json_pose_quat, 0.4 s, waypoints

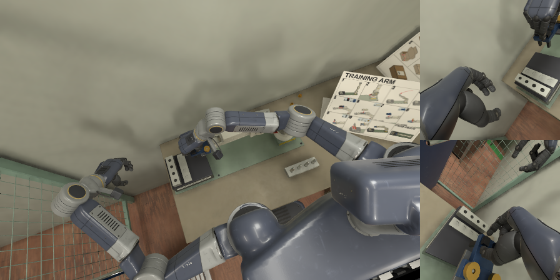R 433 308 280, 14 2 -99, 2 100 2, 14, tips 15 26 124, 15 66 126, 7 45 64, -10 42 57, -22 41 51. L 405 560 360, 0 -1 -100, -91 42 0, 34, tips 15 -22 124, 24 -71 125, 6 -71 125, -10 -40 66, -21 -39 60. Base. Camera 98 245 1065, 41 -3 -91, -34 -93 -13
{"right": {"position": [0.433, 0.308, 0.280], "rotation": [0.068, 0.011, 0.998, 0.010], "gripper": 0.014, "thumb": [0.015, 0.026, 0.124], "index": [0.015, 0.066, 0.126], "middle": [0.007, 0.045, 0.064], "ring": [-0.010, 0.042, 0.057], "little": [-0.022, 0.041, 0.051]}, "left": {"position": [0.405, 0.560, 0.360], "rotation": [0.001, 0.537, -0.843, 0.003], "gripper": 0.034, "thumb": [0.015, -0.022, 0.124], "index": [0.024, -0.071, 0.125], "middle": [0.006, -0.071, 0.125], "ring": [-0.010, -0.040, 0.066], "little": [-0.021, -0.039, 0.060]}, "base": [0.000, 0.000, 0.000]}

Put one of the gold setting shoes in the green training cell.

{"right": {"position": [0.432, 0.308, 0.281], "thumb": [0.015, 0.027, 0.124], "index": [0.015, 0.067, 0.125], "middle": [0.007, 0.044, 0.071], "ring": [-0.010, 0.041, 0.064], "little": [-0.021, 0.039, 0.059]}, "left": {"position": [0.404, 0.560, 0.360], "rotation": [0.002, 0.542, -0.840, 0.003]}}
